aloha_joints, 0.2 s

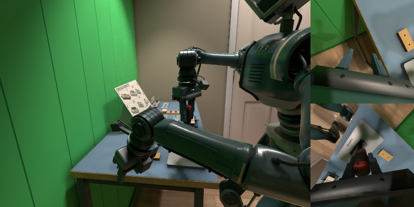R joints 97 -4 -93 88 -83 89 -51, 366 108 173, 0 -3 -100, 61 80 -2, 32. L joints 32 55 -31 97 -113 71 -11, 527 317 63, 40 -28 -88, -56 -83 0, 48. Torso joints 403. Base. Camera 349 712 381, 22 -94 -25, -98 -21 -4
[0.556, 0.953, -0.537, 1.688, -1.973, 1.232, -0.199, 0.44, 1.688, -0.076, -1.616, 1.531, -1.451, 1.552, -0.889, 0.29, 0.403, 0.000, 0.000, 0.000]

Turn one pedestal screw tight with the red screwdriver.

[0.556, 0.952, -0.537, 1.686, -1.973, 1.232, -0.200, 0.44, 1.680, -0.077, -1.621, 1.532, -1.459, 1.547, -0.932, 0.24, 0.403, 0.000, 0.000, 0.000]
